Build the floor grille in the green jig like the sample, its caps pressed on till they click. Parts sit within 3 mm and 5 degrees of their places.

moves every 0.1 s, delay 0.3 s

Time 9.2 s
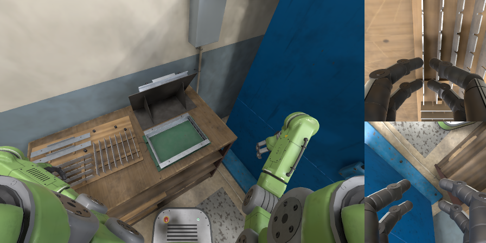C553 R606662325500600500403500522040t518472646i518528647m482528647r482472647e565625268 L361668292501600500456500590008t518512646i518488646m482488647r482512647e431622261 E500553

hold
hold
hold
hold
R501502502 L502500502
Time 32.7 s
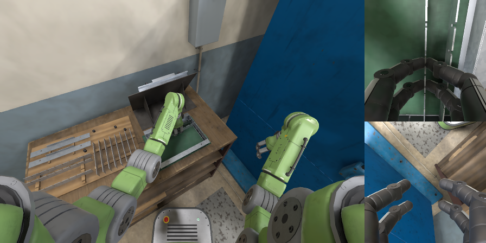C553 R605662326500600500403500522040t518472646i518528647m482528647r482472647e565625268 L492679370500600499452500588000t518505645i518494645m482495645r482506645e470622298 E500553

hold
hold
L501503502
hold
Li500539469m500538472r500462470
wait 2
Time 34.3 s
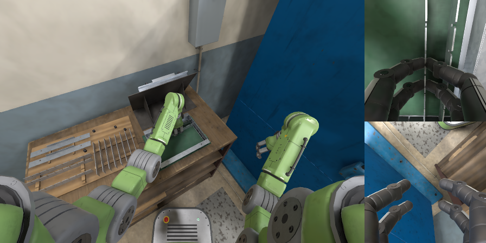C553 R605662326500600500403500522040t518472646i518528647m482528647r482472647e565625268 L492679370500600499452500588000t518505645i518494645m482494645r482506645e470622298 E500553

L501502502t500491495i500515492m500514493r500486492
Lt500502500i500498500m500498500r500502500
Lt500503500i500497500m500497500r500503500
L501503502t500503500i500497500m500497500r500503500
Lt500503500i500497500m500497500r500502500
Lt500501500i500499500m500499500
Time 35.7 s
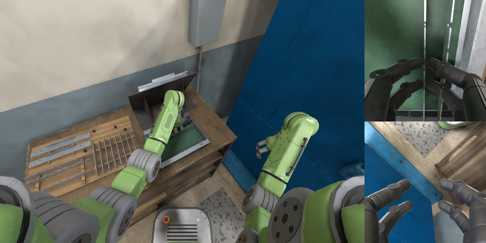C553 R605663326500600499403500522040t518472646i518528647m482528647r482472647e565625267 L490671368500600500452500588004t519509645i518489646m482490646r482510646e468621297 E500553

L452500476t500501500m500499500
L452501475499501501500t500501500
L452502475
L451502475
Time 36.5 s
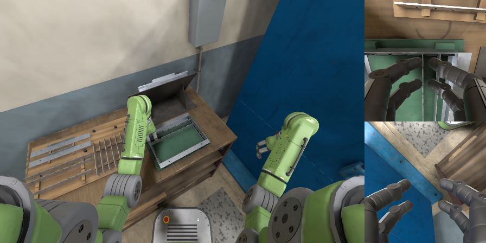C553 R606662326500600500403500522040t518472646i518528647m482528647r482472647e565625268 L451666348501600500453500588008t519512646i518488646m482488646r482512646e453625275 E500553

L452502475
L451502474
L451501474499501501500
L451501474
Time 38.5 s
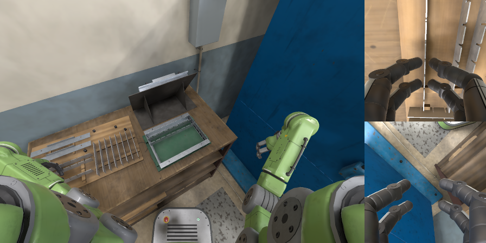C553 R606662326500600500403500522040t518472646i518528647m482528647r482472647e566625268 L356669298501600500456500590008t519512646i518488646m482488646r482512646e425619265 E500553

hold
hold
L501509501
L501518501
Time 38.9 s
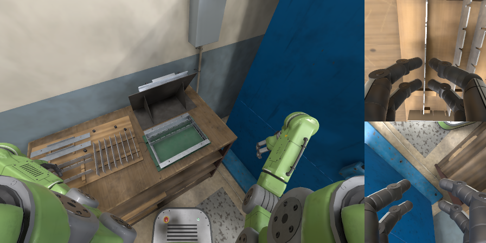C553 R606662326500600500403500522040t518472646i518528647m482528647r482472647e565625268 L356669298500600500456500590008t519512646i518488646m482488646r482512646e425619265 E500553

L501520501
L501517501
L502513501
L502509500
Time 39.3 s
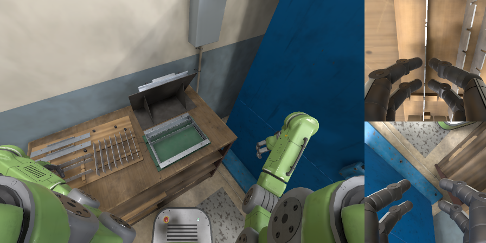C553 R606662326500600500403500522040t518472646i518528647m482528647r482472647e566625268 L356676298500600500456500590008t519512646i518488646m482488646r482512646e425622265 E500553

hold
hold
hold
Lt500496500i500505500m500505500r500495500
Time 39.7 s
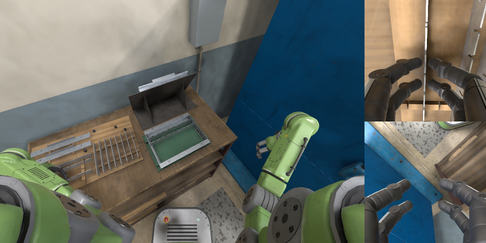C553 R606662326500600500403500522040t518472646i518528647m482528647r482472647e566625268 L356679298500600500456500590008t519512646i518488646m482488646r482512646e426624264 E500553

hold
Lt500496500i500505500m500505500r500495500
Lt500496500i500505500m500505500r500495500
Lt500499500i500501499m500501499r500499499
L501501501t500489495i500517491m500517491r500482491
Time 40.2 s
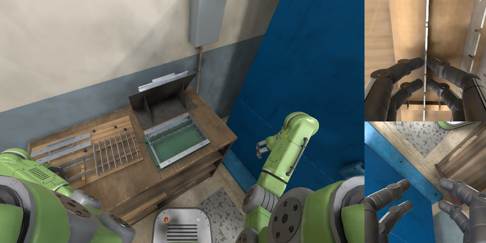C553 R606662326500600500403500522040t518472646i518528647m482528647r482472647e566625268 L356679298500600500456500590001t519509646i518491647m482491647r482508647e426624264 E500553

Lt500478486i500532478m500532478r500468478
Lt500471480i500541468m500541468r500459468
Li500540470m500540470
Lt500473482i500539470r500461470
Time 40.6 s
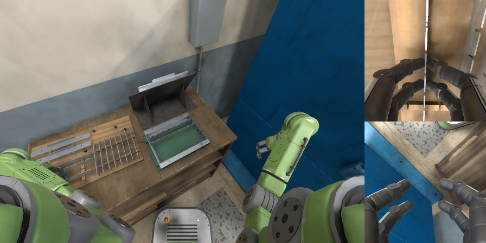C553 R606662326500600500403500522040t518472646i518528647m482528647r482472647e566625268 L356679298500600500456500590000t519506645i518494645m482494645r482506646e426624264 E500553

hold
L501498501
hold
hold
hold
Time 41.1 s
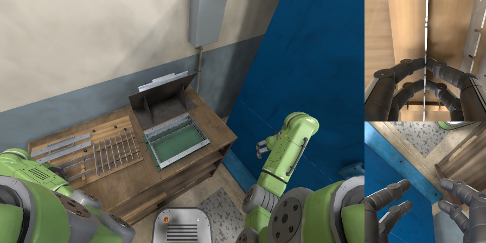C553 R606662326500600500403500522040t518472646i518528647m482528647r482472647e566625268 L356679298500600500456500590000t519505645i518494645m482494645r482505645e426624264 E500553

L502487500
L502474501
L505466504
L512465507
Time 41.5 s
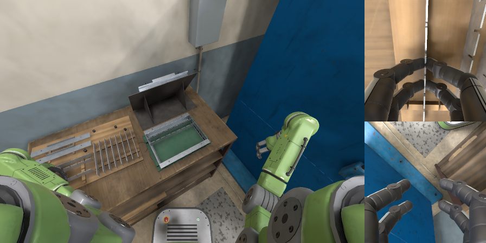C553 R606662326500600500403500522040t518472646i518528647m482528647r482472647e566625268 L356677298500600500456500590000t519505645i518494645m482494645r482505645e426623264 E500553

L524473514
L536483522
L544492527499499500500
L548497529
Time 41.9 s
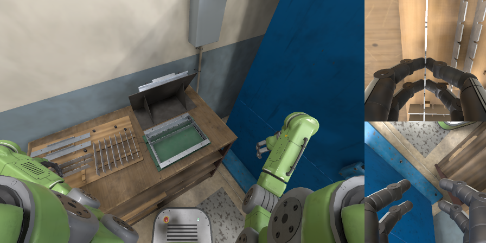C553 R606662326500600500403500522040t518472646i518528647m482528647r482472647e566625268 L363663302499600500456500590000t519505645i518494645m482494645r482505645e428618265 E500553

L550500530500499499500
L549501529
L549501529
L549501529
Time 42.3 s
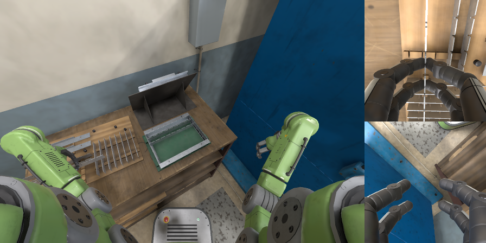C553 R606662326500600499403500522040t518472646i518528647m482528647r482472647e565625268 L381661312499600500455500589000t519505645i518494645m482494645r482505645e438619264 E500553

L550501528500499499500
L551501528
L551501527
L551501525e509500503
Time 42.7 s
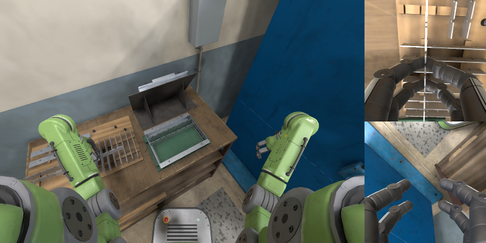C553 R606662326500600499403500522040t518472646i518528647m482528647r482472647e565625268 L404661325499600500454500589000t519505645i518494645m482494645r482505645e444621264 E500553

L552500524e509497503
L552500523500499499500e508498505
L552501522e508501507
L553501522e508502509
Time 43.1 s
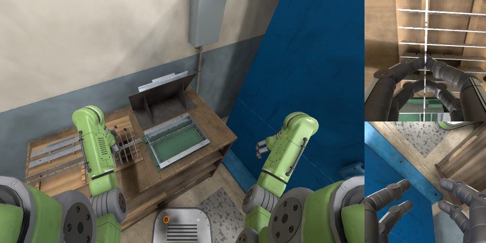C553 R606663326500600499403500522040t518472646i518528647m482528647r482472647e565626268 L426662336499600500453500589000t519505645i518494645m482494645r482505645e448621266 E500553

L553501522e509501511
L553501521500499500500
L553500521
L554500521
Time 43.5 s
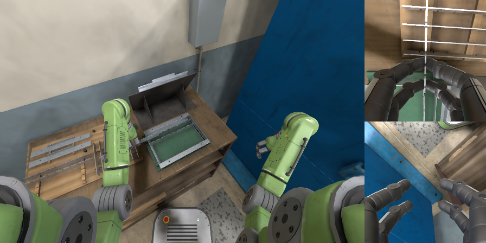C553 R606662326500600500403500522040t518472646i518528647m482528647r482472647e565625268 L445661343499600499453500588000t519505645i518494645m482494645r482505645e452621272 E500553

L553501521501499499500
L553501521
L553501520
L552502520
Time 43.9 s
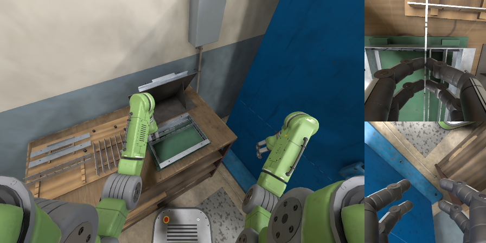C553 R606662326500600500403500522040t518472646i518528647m482528647r482472647e565625268 L470661353499600499451500587000t519505645i518494645m482494645r482505645e458621280 E500553

L549506519
L543510517
L528514512
L514516507501499499500
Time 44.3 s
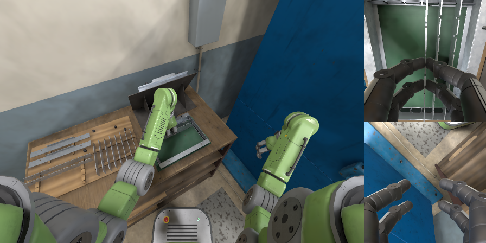C553 R605662326500600500403500522040t518472646i518528647m482528647r482472647e565625268 L491663360499600499451500587000t519505645i518494645m482494645r482505645e467620291 E500553

L505511503
hold
hold
L501502501
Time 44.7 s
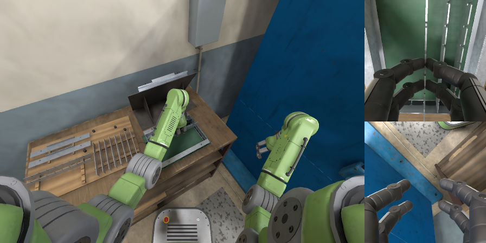C553 R605662326500600500403500522040t518472646i518528647m482528647r482472647e565625267 L497668362500600500451500587000t519505645i518494645m482494645r482505645e471621293 E500553

hold
hold
L501502502
L501503502
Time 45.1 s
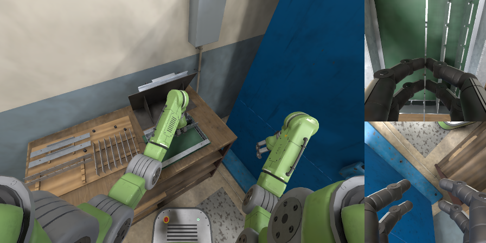C553 R605662326500600500403500522040t518472646i518528647m482528647r482472647e565625268 L497668362500600500451500587000t519505645i518494645m482494645r482505645e471621293 E500553

hold
hold
hold
L501503501499501501500
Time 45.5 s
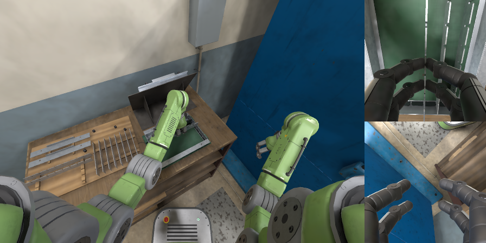C553 R605662326500600500403500522040t518472646i518528647m482528647r482472647e565625268 L497668362500600500451500587000t519505645i518494645m482494645r482505645e471622293 E500553

L500505501498501503500
L500506501
L501506501
L501506502
L502506502
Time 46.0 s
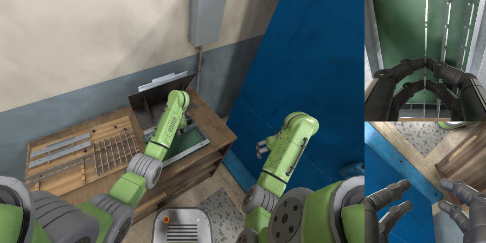C553 R605662326500600500403500522040t518472646i518528647m482528647r482472647e565625268 L496670362498600498451500587000t519505645i518494645m482494645r482505645e471621294 E500553

L503505502
L504503503
L503503503
L502504502
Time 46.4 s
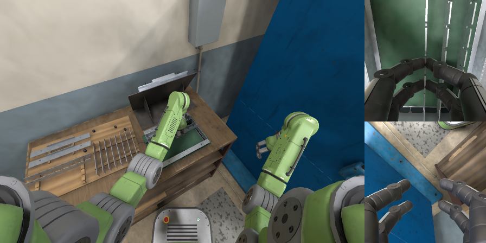C553 R605662326500600500403500522040t518472646i518528647m482528647r482472647e565625268 L497672362497600498451500587000t519505645i518494645m482494645r482505645e471622294 E500553

L502505501
L501506501501500499500
L501507501
L500507500500500499500
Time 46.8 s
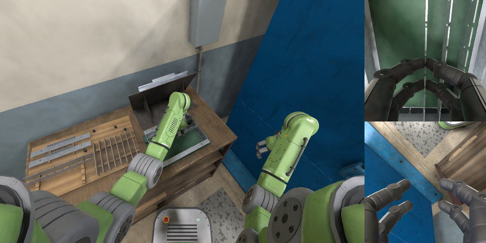C553 R606662326500600500403500522040t518472646i518528647m482528647r482472647e565625268 L497673363498600499452500587000t519505645i518494645m482494645r482505645e472622294 E500553

L500506501500500499500
L501507501
L501507501
L501506501t500473481m500538471
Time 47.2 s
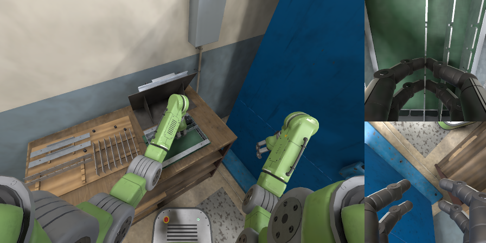C553 R605662326500600500403500522040t518472646i518528647m482528647r482472647e565625268 L496676362500600500452500587000t519505645i518494645m482494645r482505645e470624293 E500553

L501506502
L501506502
L501505501
L501504501
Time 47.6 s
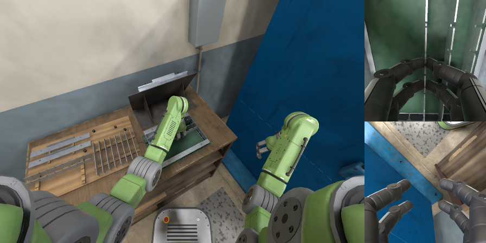C553 R605662326500600500403500522040t518472646i518528647m482528647r482472647e565625268 L497678362500600500452500587000t519505645i518494645m482494645r482505645e470625293 E500553

L501503501
hold
L501503501
hold
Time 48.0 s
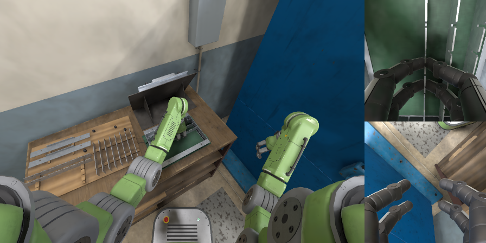C553 R605662326500600500403500522040t518472646i518528647m482528647r482472647e565625268 L496679362500600500452500587000t519505645i518494645m482494645r482505645e470625293 E500553

Lt500477485i500535476m500534477r500466476
Lt500490494i500516492m500516492r500484492
L501502501t500501500i500500501m500500501r500500501
Lt500501500i500499500m500499500r500501500
Lt500501500i500498500m500498500r500501500
Lt500501499r500501499
Li500499499m500499499
